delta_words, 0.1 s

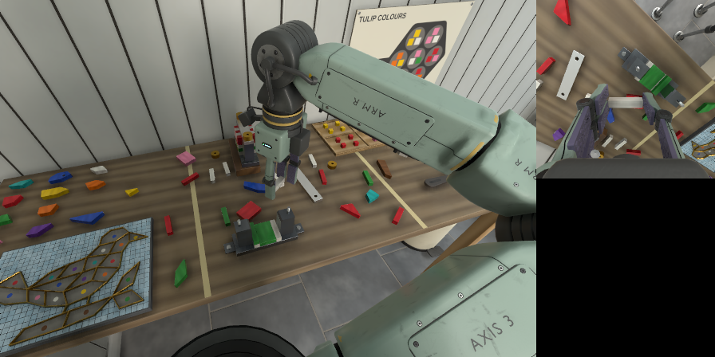R 22 358 347, 0 100 1, -57 1 -82, 49. Base. Camera 488, 0 71 71, 100 0 0

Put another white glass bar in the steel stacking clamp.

R left 12 near 18 tipnear 1 ccw 18 close 6 B500500500
